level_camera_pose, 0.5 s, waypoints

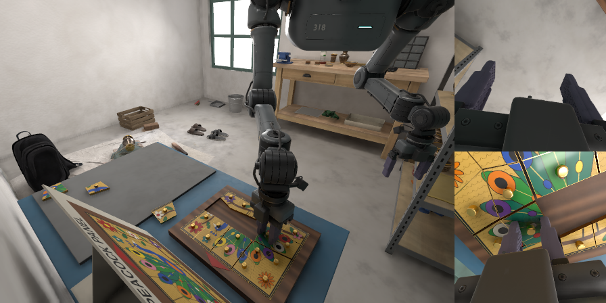R 105 462 382, -1 100 1, -63 -1 78, 29. L 619 444 621, 0 100 0, -99 0 14, 94. Base. Camera 496, 0 49 87, 100 0 0
R526616345499600501437499578029 L655611405500600500401500514094 B500500500

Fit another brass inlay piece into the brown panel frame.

R519608353500600501437499578029 B500499500
